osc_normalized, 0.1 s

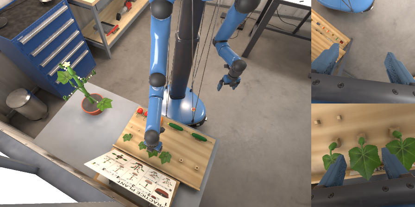R 622 -315 102, -3 2 -100, 53 85 0, 73. L 274 216 164, 0 0 -100, 0 100 0, 94. Base. Camera 907 -312 1158, -49 3 -87, 9 100 -2

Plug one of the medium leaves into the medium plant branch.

[-0.002, 0.003, -0.051, 0.000, 0.000, 0.000, -0.55, 0.000, 0.000, 0.000, 0.000, 0.000, 0.000, -1.00, 0.000, 0.000, 0.000]
